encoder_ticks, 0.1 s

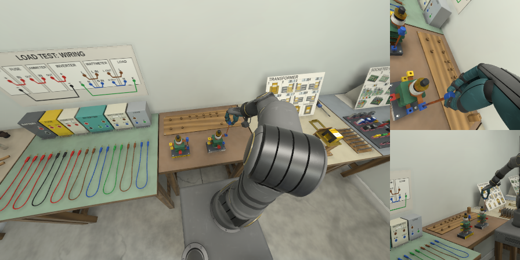R joints 69 -6 36 123 47 51 -90, 404 -103 222, 1 -3 -100, 87 49 -1, 7, tips 11 31 105, 18 52 106, 4 49 105. Torso joints 573. Base. Head -10 52. Camera 13 146 711, 61 -11 -79, -17 -99 0
2834,1983,2454,3450,2577,2628,1024,7,11,31,105,18,52,106,4,49,105,573,0,0,2048,1935,2640

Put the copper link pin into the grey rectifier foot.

2827,2012,2456,3478,2591,2580,990,0,11,42,102,18,48,105,4,45,103,573,0,0,2048,1935,2640
